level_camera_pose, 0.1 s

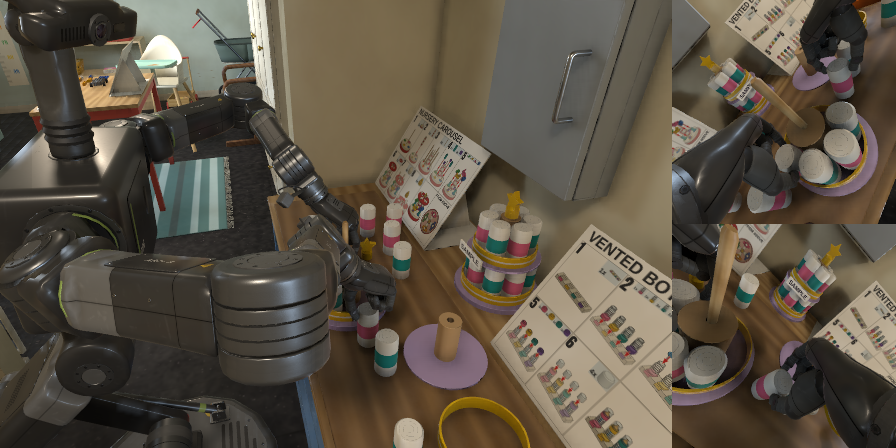R 52 571 599, 0 100 0, 91 0 41, 23, tips 15 20 124, 15 71 125, 6 44 72, -10 40 65, -21 39 58. L -1 566 783, 0 100 0, -96 0 28, 26, tips 16 -18 124, 14 -74 125, 6 -45 62, -10 -43 56, -22 -42 51. Base. Camera 675, -1 53 85, 100 2 0
R513643400500600500591500541023t500500500i500500500m500500500r500500500l500500500 L500641446500600500404500528026t500500500i500500500m500500500r500500500l500500500 B500500500

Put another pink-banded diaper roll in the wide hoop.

R512634402500600500589500546007t501514497i501487497m500500497r500500497l501501498 L499638446500600500404500528029t500502500i501498500m500500502r500500501l501501500
